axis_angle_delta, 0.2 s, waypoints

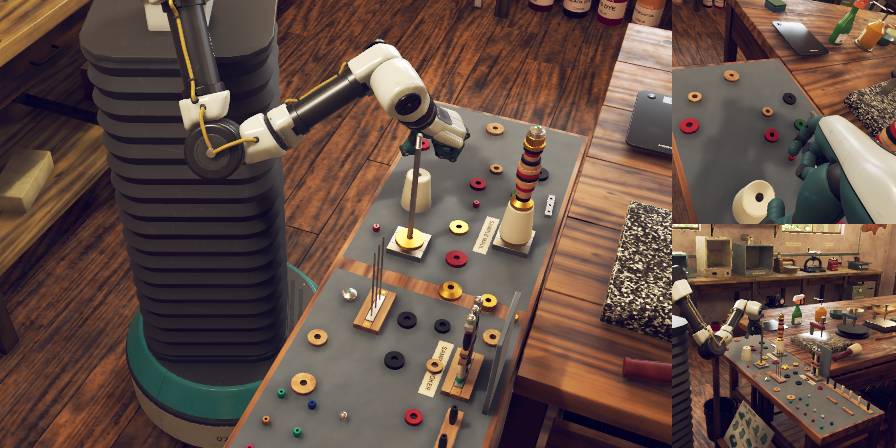R 433 -261 985, -12 24 -96, 96 26 -6, 32, tips 16 15 108, 16 79 109, 6 44 74, -10 40 66, -21 39 60. Base. Camera 243 -1447 1895, 1 74 -67, 100 -1 1

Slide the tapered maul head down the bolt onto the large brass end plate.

position: -1.5 0.5 -2.5; rotation: 0.49 -0.25 -0.84 8.3; gripper: 3.2; thumb: 0.0 0.0 0.0; index: 0.0 0.0 0.0; middle: 0.0 0.0 0.0; ring: 0.0 0.0 0.0; little: 0.0 0.0 0.0
base: 0.0 0.0 0.0
